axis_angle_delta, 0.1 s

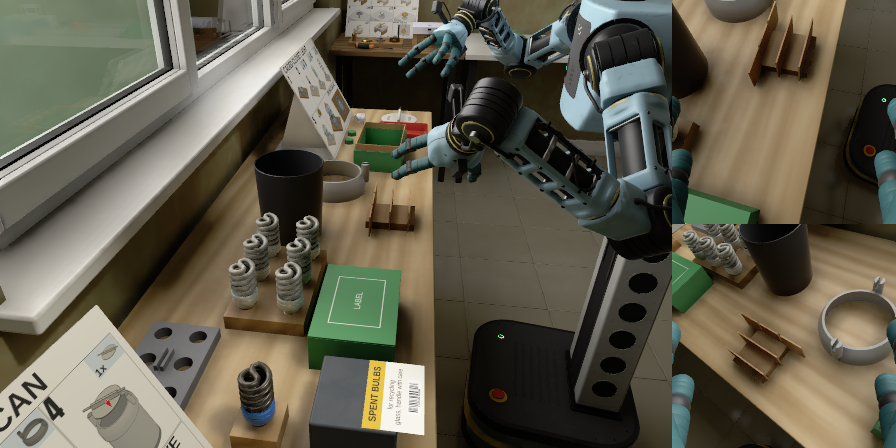R 436 -54 1070, 48 69 -55, 71 -67 -23, 112, tips 19 -66 131, 19 66 131, -19 66 131, -19 -66 131. L 346 369 1009, 34 -66 -66, -92 -39 -9, 112, tips 19 66 131, 19 -66 131, -19 -66 131, -19 66 131. Base. Camera 266 1200 1373, 25 -82 -51, -96 -29 0

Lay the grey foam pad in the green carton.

right position: 0.0 0.0 0.0; rotation: 0.78 -0.46 0.43 0.1
left position: 3.2 2.7 -1.3; rotation: 0.71 0.20 -0.67 22.6
base: 0.0 0.0 0.0
